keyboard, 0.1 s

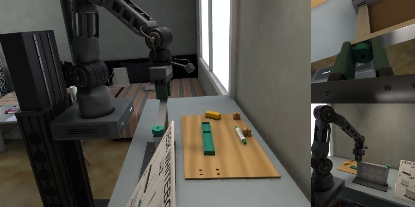R 7 236 772, 0 100 0, -29 0 -96, 29. Base. Camera 446, -3 33 94, 100 9 0

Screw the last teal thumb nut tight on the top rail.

> z10
